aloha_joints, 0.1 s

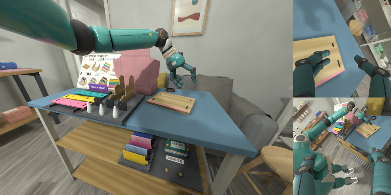R joints 71 62 -13 111 125 -82 97, 382 -94 412, -8 83 -55, 88 -20 -43, 126, tips 0 -75 146, 12 74 147, -12 74 147. L joints 65 60 -41 75 -89 62 -73, 644 269 130, 40 -45 -80, -14 -89 43, 60, tips 0 39 145, 12 -38 147, -12 -38 147. Torso joints 466. Base. Head 46 23. Camera 172 66 251, 64 66 -40, 72 -70 0
[1.128, 1.053, -0.715, 1.306, -1.554, 1.084, -1.282, 0.48, 0.000, 0.039, 0.145, 0.012, -0.038, 0.147, -0.012, -0.038, 0.147, 1.234, 1.079, -0.229, 1.938, 2.178, -1.430, 1.688, 1.00, 0.000, -0.075, 0.146, 0.012, 0.074, 0.147, -0.012, 0.074, 0.147, 0.466, 0.000, 0.000, 0.000, 0.800, 0.409]

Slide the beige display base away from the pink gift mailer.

[1.226, 1.024, -0.913, 1.228, -1.617, 1.010, -1.197, 0.48, 0.000, 0.040, 0.146, 0.012, -0.038, 0.147, -0.012, -0.038, 0.147, 1.237, 1.080, -0.228, 1.938, 2.179, -1.430, 1.689, 1.00, 0.000, -0.075, 0.146, 0.012, 0.074, 0.147, -0.012, 0.074, 0.147, 0.466, 0.000, 0.000, 0.000, 0.800, 0.409]
